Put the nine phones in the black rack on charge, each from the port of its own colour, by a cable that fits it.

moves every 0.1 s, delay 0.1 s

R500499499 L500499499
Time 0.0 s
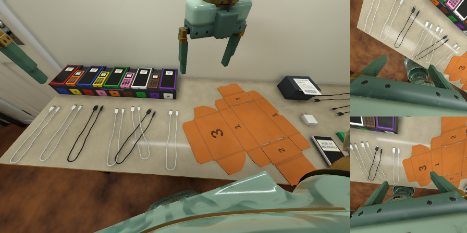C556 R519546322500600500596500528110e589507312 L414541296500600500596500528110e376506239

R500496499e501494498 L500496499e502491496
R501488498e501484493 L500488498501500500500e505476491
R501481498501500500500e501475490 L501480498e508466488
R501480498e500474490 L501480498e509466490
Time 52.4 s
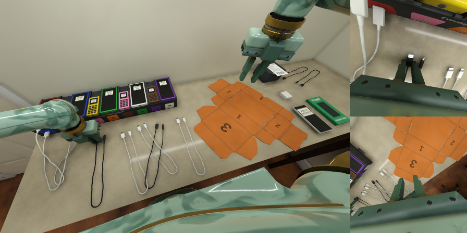C556 R557561328499600500597501477024e619521293 L410627301500600500596500527016e373538249

L500498499500500499492
L500489499
L500475500
L500465499
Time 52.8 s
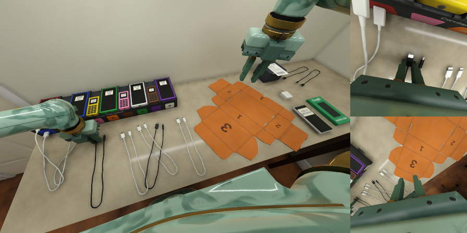C556 R557561328500600500597500477024e620521293 L410625300500600500596500527015e373537248

L498462499
L494464498
L481470496
L467478493500500501500
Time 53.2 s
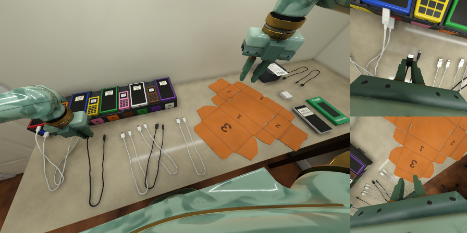C556 R557561328499600500597501477024e620521293 L409611300501600500596499527015e371531244

L452484490
L444490488
L445496490e492502470
L451504493e496502482
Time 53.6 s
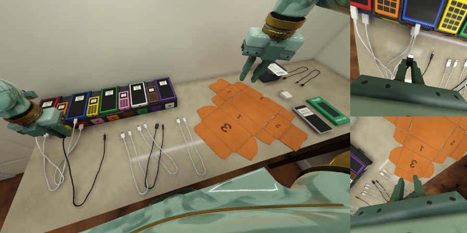C556 R557561328499600500597501477024e620521293 L391603296500600500596500527015e367530231

L466517500501500501500
L480530506
L490536511501500501500
L495535514502500501500
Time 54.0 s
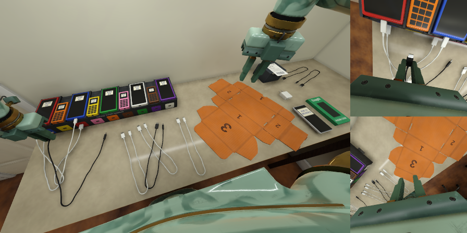C556 R557561328499600500597501477024e620521293 L376610296500600501596499527015e366532228

L497527514
L498517512
L499508509
L500503507
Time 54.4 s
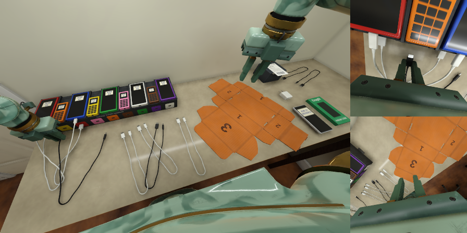C556 R557561328499600500597501477024e620521293 L374621301500600502596500527015e367537235

L500501506
L499500505
L499499504
L499499503
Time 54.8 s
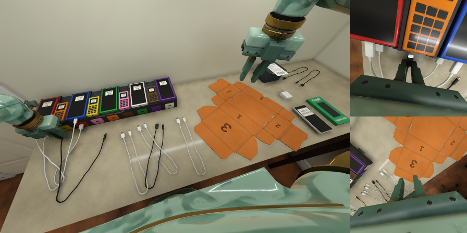C556 R557561328499600500597501477024e620521293 L373622303500600502596500527015e368537237

hold
hold
hold
L500499501
L499499503
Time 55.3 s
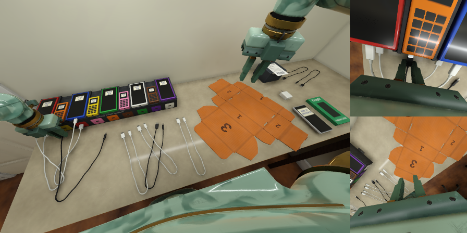C556 R557561328499600500597501477024e620521293 L373622304500600502596500527015e368537238

L499498505
L499498506
L498499507
L498500508
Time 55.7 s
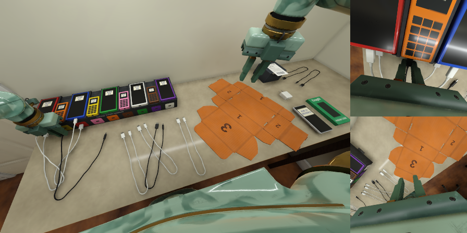C556 R557561328499600500597501477024e620521293 L373622306500600502596500527015e369537239

L498499508
L498499507
hold
hold
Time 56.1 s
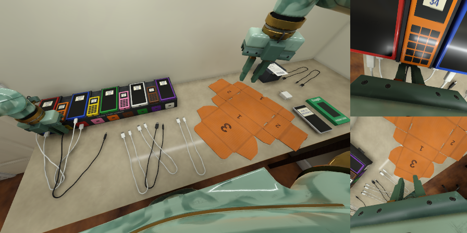C556 R557561328499600500597501477024e619521293 L372622308500600501596500527015e370538242

hold
hold
L499499505
L498499506
L498499507
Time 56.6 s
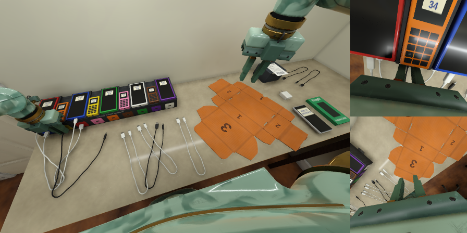C556 R557561328499600500597501477024e619521293 L372622309500600501596500527015e370538243

L498499508
L498499509
hold
hold
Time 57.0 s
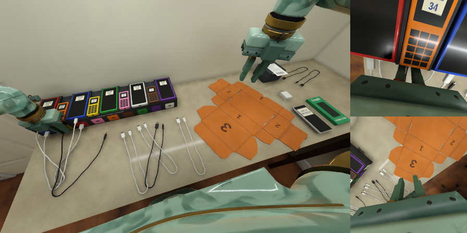C556 R557561328499600500597501477024e619521294 L371622310500600500596500527015e370538244

L498499506
L499499503
L500499501
L501499499
L501499499
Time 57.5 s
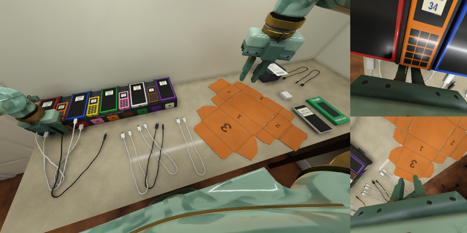C556 R557561328499600500597501477024e620521293 L372622309500600501596500528015e370538243

hold
hold
L501499499500500500510
hold
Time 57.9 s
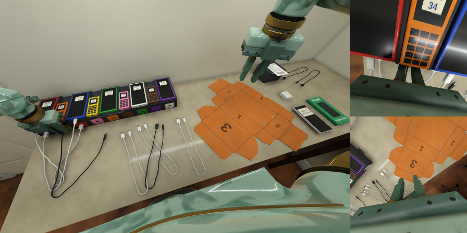C556 R557561328499600500597501477024e620521293 L372622309499600502596500527015e370538242

hold
hold
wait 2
L500495499
L500489498
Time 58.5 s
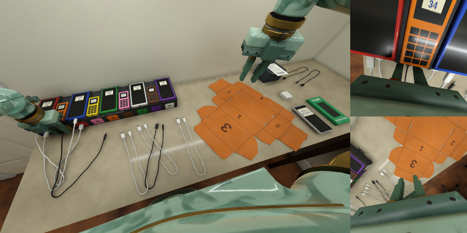C556 R557561328499600500597501477024e620521293 L372622308499600502596500527025e370538242

L501479496
L502470494e496485489
L503459491499500500500e496480487
L505452488498500500500e496480484
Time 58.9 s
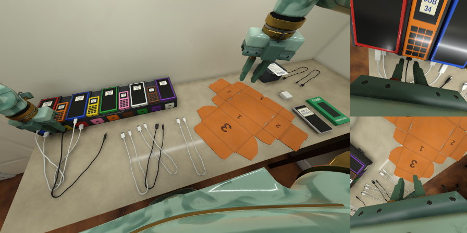C556 R557561328499600500597501477024e620521293 L372614307499600502596500527025e369534238

L511448484498500499500e496481481
L517449480e496481478
L524452475
L529454473
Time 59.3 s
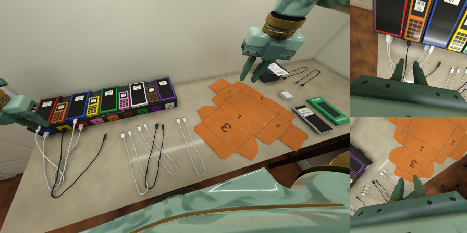C556 R557561328499600500597501477024e620520293 L376593301500600501596500527025e367526230

L532455471498499500500
L532456471
L531458472
L529462474499500499500
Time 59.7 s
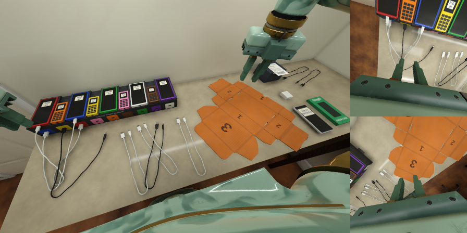C556 R557561328499600500597501477024e620520293 L389574290499600501596501528025e366520221

L522471480
L515480486
L507490493
hold
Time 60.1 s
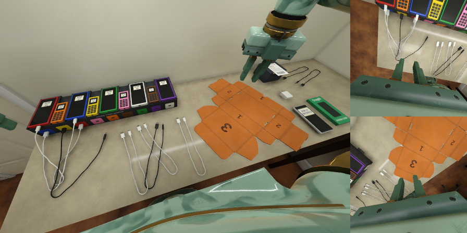C556 R557561328499600500597501477024e620520293 L398562282500600501596500528025e367516218

hold
hold
hold
R498500499500501502500
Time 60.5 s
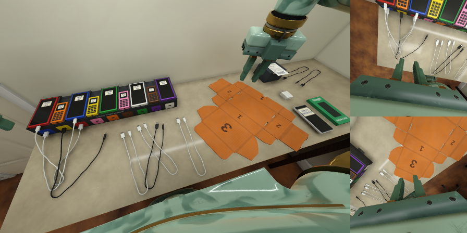C556 R557561328499600500597501477024e620520293 L398561281500600500596500528025e367515217

R495501498499502503500
R492502497498502505500e501500499
R489502496498503507500e501499498
R486502494497505509500e503502497
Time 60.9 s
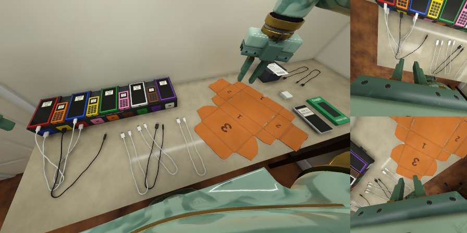C556 R555562327494600498596505474024e620521293 L398561282500600500596500528025e367515218

R483502493496506511500e503504497
R480501493494508513500e503504497 L501499500
R477499492493510515500e502503497
R473497490491512517500e504502495
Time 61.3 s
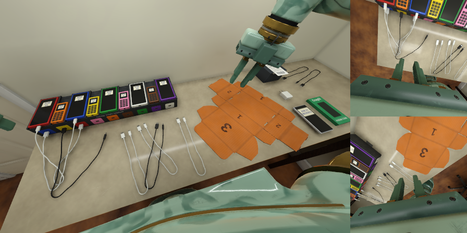C556 R547562325478597493591518464024e621522292 L399561282500600500596500528025e367515217

R470494490489514519500e504503495
R467489490487517521500e505507495
R465484491484519523500e505507494
R465479493481522525500e506506492
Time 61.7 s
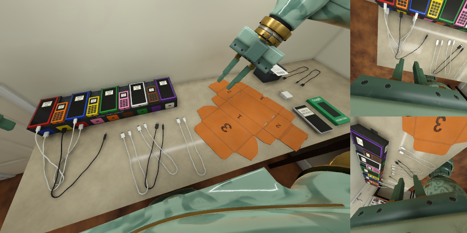C556 R534559321450585486573533441024e622523290 L399561282500600500596500528025e367515218

R465472497477525525500e506506493
R467466502473527526500e505507493
R471462509469529528500e506508492
R477459517465531529500e505509491
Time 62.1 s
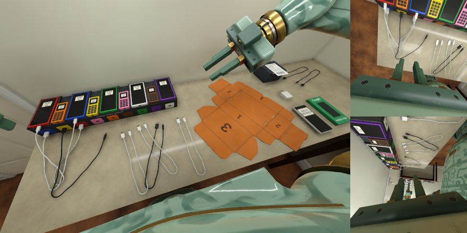C556 R520547321418556486534527410024e624526288 L399561282500600500596500528025e367515218

R485458526461532529500e505509491
R494460536457533529500e506508493
R504464546453534530500e506508492
R515473553450535530500e506508491
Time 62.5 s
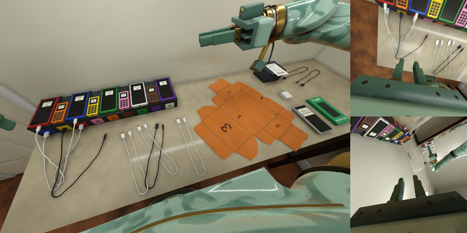C556 R515531333402515508488474404024e626529285 L399561282500600500596500528025e367515218

R525485557448535531500e506508492
R531496556448534531500
R529505549451531528500
R519509538456527523500
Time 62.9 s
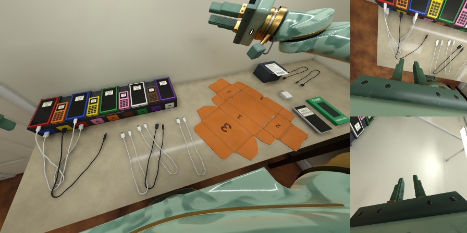C556 R525526356414496552479411459024e628532282 L399561282500600500596500528025e367515218

R503509525462521518500
R489510514465517513500e487487522
R482514507466515509500e484487526
R484522503464516507500e480486526
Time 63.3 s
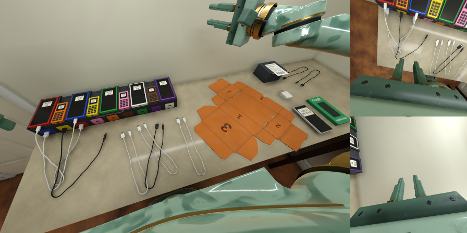C556 R525530366432512572499401516024e625528287 L399561282500600500596500528025e367515218

R492529502463519506500e481488524
R501534499463523504500e481491522
R509536494463525503500e482493519
R517535488464527504500e487495514
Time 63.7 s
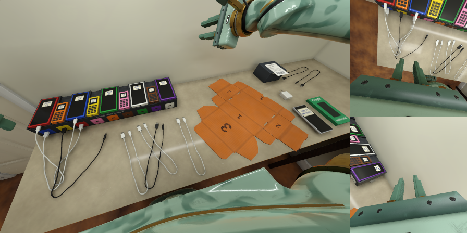C556 R523543366451547574518423561024e617523297 L399561282500600500596500528025e367515218

R525532481464529505500e492497508
R531528476466530505500e498499503
R533523473468530504500e502500499
R533519471471529503500e504499496 Le500500499
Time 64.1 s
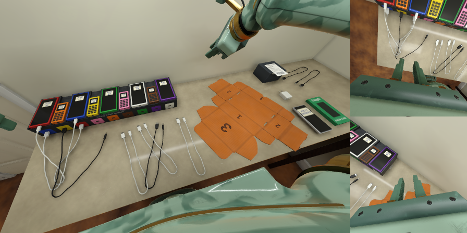C556 R533556358474577558552461576024e614523300 L399562282500600500596500528025e367515218

R531515469474527502500e504500495
R528510469476525501500e504501495
R525506470479523500500e504500495
R522504472481520499500e504500495
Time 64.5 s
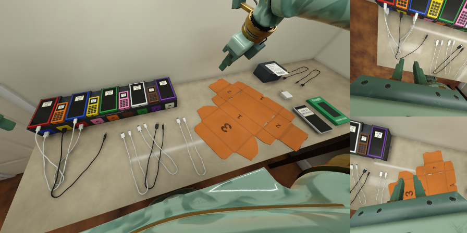C556 R545561345488594533579489560024e616523298 L399561282500600500596500528025e367515217

R519502474483517498500e502500497
R517500477486514498500e502501497
R515499480488512498500e503501496
R512498483490510498500e502499497
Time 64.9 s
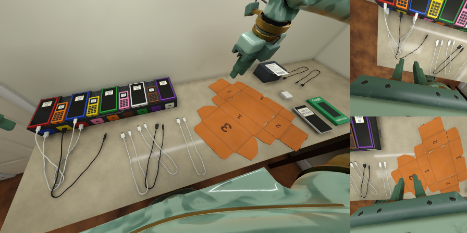C556 R552562335496599513591498541024e618523296 L399561282500600500596500528025e367515217

R510498486492509498500e501499498
R508498489493507498500e502500498
R506498491495505498500e501500499
R505498494497503499500e501501499
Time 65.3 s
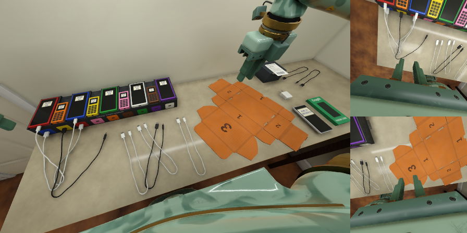C556 R556561330499600502595500530024e619523295 L399561282500600500596500528025e367515218

R503499496498502500500
R501500498499501500500
hold
hold
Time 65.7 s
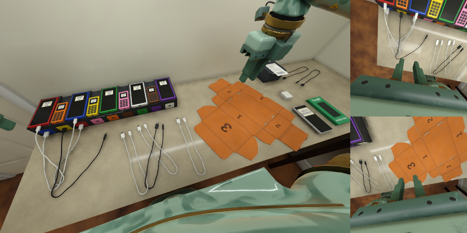C556 R557561328500600500596500528024e619523294 L399561282500600500596500528025e367515218

R494505500
R486512499
R473522499
R462530499
